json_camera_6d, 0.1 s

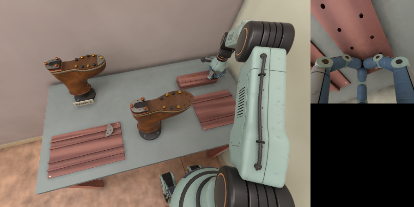R 351 -163 915, 0 51 86, 72 -60 36, 6, tips 0 -11 132, 9 6 132, -10 6 132. Base. Head -14 60. Camera 747, 0 -50 -86
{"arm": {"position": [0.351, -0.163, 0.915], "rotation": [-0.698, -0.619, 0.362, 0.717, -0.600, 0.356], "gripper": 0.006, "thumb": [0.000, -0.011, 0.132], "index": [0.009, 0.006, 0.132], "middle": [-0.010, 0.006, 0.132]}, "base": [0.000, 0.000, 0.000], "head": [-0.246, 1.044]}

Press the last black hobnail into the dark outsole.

{"arm": {"position": [0.351, -0.163, 0.915], "rotation": [-0.698, -0.618, 0.362, 0.717, -0.600, 0.356], "gripper": 0.000, "thumb": [0.000, -0.004, 0.128], "index": [0.000, 0.000, 0.125], "middle": [0.000, 0.001, 0.125]}, "base": [0.000, 0.000, 0.000], "head": [-0.246, 1.043]}
